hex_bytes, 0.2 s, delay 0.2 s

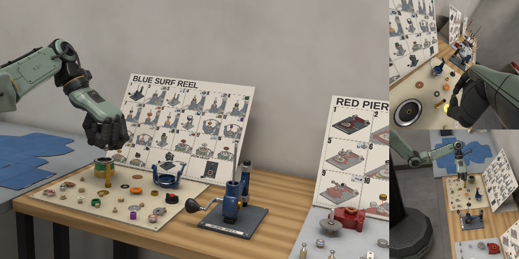R -212 335 1043, 1 100 3, 92 0 -40, 1, tips 22 42 129, 24 71 131, 8 53 79, -14 51 70. Base. Camera 440, 1 25 97, 100 -5 0

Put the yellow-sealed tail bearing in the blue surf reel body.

7A997F76680180C629FFF800800800800800800800800800800800800800800800
